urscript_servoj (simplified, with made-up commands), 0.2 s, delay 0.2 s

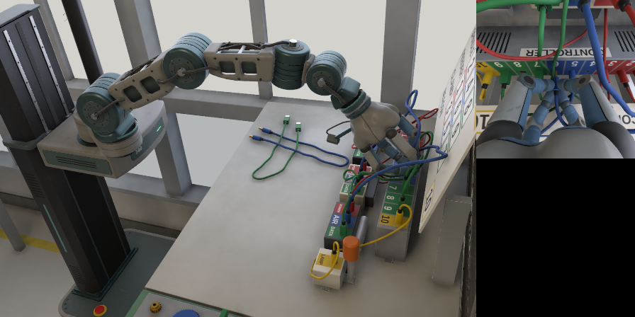R joints 36 -41 57 44 4 38 -43, 890 -48 989, 65 1 -76, 53 70 47, 6, tips 0 -16 156, 17 0 157, 0 10 156, -9 0 155. Torso joints 578. Base. Camera 938 -900 1634, -37 72 -59, 92 38 -12
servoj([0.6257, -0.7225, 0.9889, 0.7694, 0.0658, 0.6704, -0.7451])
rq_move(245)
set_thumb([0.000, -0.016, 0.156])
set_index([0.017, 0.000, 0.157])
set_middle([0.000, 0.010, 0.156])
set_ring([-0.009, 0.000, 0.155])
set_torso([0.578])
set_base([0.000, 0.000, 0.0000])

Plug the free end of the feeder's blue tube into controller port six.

servoj([0.6217, -0.7187, 1.0030, 0.7698, 0.0669, 0.6587, -0.7446])
rq_move(255)
set_thumb([0.000, 0.010, 0.139])
set_index([-0.022, 0.000, 0.127])
set_middle([0.000, -0.026, 0.127])
set_ring([0.026, 0.000, 0.126])
set_base([0.000, 0.000, 0.0001])
